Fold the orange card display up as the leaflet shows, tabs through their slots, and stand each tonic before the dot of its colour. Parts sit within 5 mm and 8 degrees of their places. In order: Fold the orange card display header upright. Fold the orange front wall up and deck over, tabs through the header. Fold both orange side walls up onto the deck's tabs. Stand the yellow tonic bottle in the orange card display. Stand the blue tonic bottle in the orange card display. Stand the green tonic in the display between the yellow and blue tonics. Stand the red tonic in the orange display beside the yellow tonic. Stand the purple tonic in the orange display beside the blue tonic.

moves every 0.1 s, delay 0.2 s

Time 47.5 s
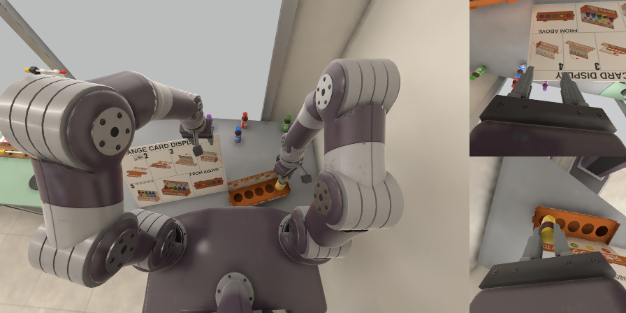C561 R546677322509599489419501441025e542553307 L469645346500598521400500500054e456543283

R445505488500511502500
R448504489499510502500
R467502493499506502500
R487500498
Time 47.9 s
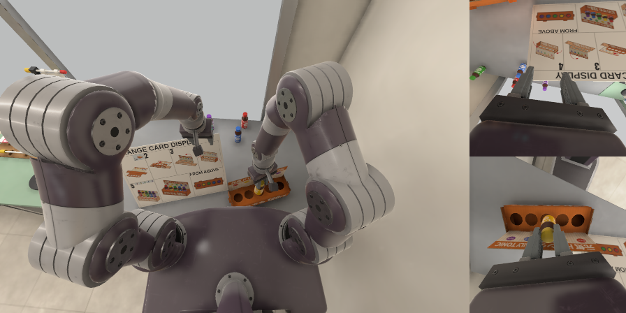C561 R523679317507599489411501455025e527555306 L469645346500598521400500500054e456543283

R499499499
R501499499
hold
hold
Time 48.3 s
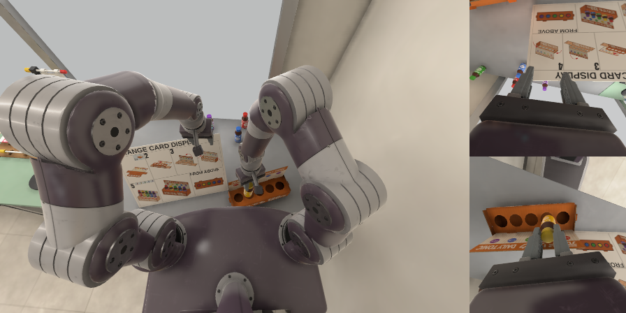C561 R515680315505599488409500459025e522556305 L469645346501598521400501500054e456543283

R502501499
R505504498500500499500
R504508498
R502513500
